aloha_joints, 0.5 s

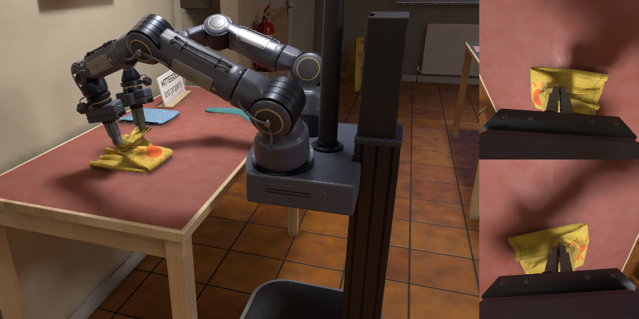R joints -1 70 32 49 -38 83 -60, 593 -42 897, -21 14 -97, -98 -3 20, 4. L joints -6 64 7 52 -16 79 -74, 595 92 898, -21 -14 -97, 98 -4 -20, 3. Torso joints 522. Base. Camera -196 1183 1364, 31 -87 -38, -94 -33 -2
[-0.098, 1.118, 0.128, 0.906, -0.287, 1.375, -1.298, 0.03, -0.016, 1.224, 0.561, 0.860, -0.660, 1.455, -1.056, 0.04, 0.522, 0.000, 0.000, 0.000]

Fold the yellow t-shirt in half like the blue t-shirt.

[-0.089, 1.309, 0.120, 0.614, -0.292, 1.490, -1.353, 0.05, -0.070, 1.410, 0.538, 0.533, -0.665, 1.562, -1.176, 0.05, 0.522, 0.000, 0.000, 0.000]
